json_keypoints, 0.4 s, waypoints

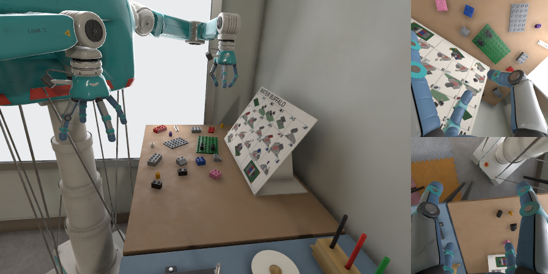R 288 -32 249, 0 0 -100, 0 100 0, 126, tips 0 -73 123, 72 0 123, 0 72 123, -72 0 123. L 278 482 290, 1 -1 -100, -78 -63 -1, 35, tips 0 24 123, 96 0 108, 0 -24 123, -96 0 108. Base. Camera 813 -251 478, -58 70 -42, 75 66 6
{"right": {"points": [288.6, -32.2, 369.1, 288.5, -105.4, 249.2, 288.4, 40.7, 249.1], "thumb": [0.0, -72.5, 123.2], "index": [72.4, 0.0, 123.3], "middle": [0.0, 72.4, 123.3], "ring": [-72.4, 0.0, 123.3]}, "left": {"points": [276.1, 483.2, 409.7, 256.3, 464.6, 289.6, 299.3, 499.5, 289.9], "thumb": [0.0, 24.5, 123.3], "index": [96.1, 0.0, 108.3], "middle": [0.0, -24.3, 122.9], "ring": [-96.4, 0.0, 108.2]}, "base": [0.0, 0.0, 0.000]}

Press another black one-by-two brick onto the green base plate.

{"right": {"points": [288.8, -32.2, 369.1, 288.8, -105.4, 249.2, 288.7, 40.7, 249.1]}, "left": {"points": [289.3, 559.4, 404.0, 269.3, 540.5, 283.9, 312.6, 575.7, 284.1], "thumb": [0.0, 24.3, 123.3], "index": [96.2, 0.0, 108.3], "middle": [0.0, -25.1, 123.1], "ring": [-96.1, 0.0, 107.7]}, "base": [0.2, 0.0, -0.001]}
